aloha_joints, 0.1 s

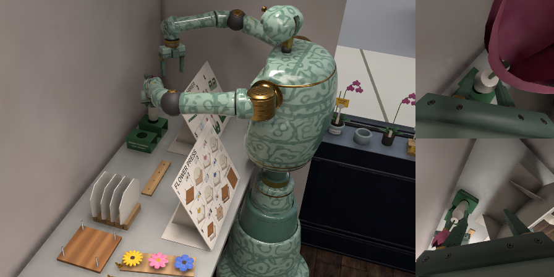R joints 106 13 -108 56 147 -101 107, 571 -99 278, -7 10 -99, -60 -80 -3, 80. L joints 86 20 -104 70 106 -38 1, 610 16 155, 35 -53 -77, -83 -56 2, 43. Torso joints 428. Base. Camera -339 1595 1303, 31 -74 -59, -91 -42 4
[1.508, 0.346, -1.822, 1.221, 1.847, -0.664, 0.021, 0.39, 1.842, 0.220, -1.892, 0.970, 2.564, -1.759, 1.871, 0.73, 0.428, 0.000, 0.000, 0.000]

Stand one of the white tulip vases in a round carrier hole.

[1.497, 0.352, -1.817, 1.215, 1.848, -0.660, 0.004, 0.34, 1.843, 0.221, -1.893, 0.972, 2.563, -1.758, 1.871, 0.73, 0.428, 0.000, 0.000, 0.000]
